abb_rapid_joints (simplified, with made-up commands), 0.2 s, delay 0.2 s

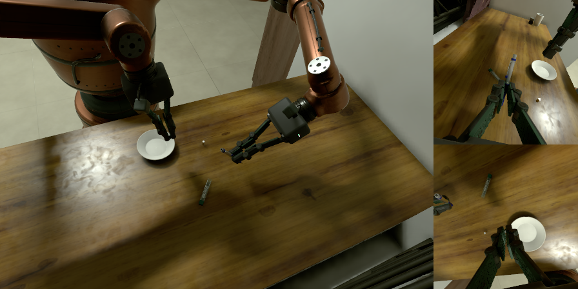R joints 123 41 -89 112 100 -65 98, 589 93 871, 15 19 -97, -3 -98 -20, 4. L joints 87 76 -72 81 151 -69 -79, 699 246 847, 0 -82 -57, -100 0 0, 8. Torso joints 199. Camera 1020 -5 1447, -50 29 -82, 39 92 9
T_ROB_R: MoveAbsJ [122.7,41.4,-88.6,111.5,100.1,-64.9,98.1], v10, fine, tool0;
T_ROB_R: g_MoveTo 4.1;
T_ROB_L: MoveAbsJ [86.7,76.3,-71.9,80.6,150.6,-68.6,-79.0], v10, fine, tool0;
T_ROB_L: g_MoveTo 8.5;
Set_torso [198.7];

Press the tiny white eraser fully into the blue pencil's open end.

T_ROB_R: MoveAbsJ [119.3,43.5,-88.8,110.6,74.2,-48.2,113.3], v300, fine, tool0;
T_ROB_R: g_MoveTo 0.0;
T_ROB_L: MoveAbsJ [86.7,76.4,-71.9,80.6,150.6,-68.5,-79.0], v10, fine, tool0;
T_ROB_L: g_MoveTo 0.4;
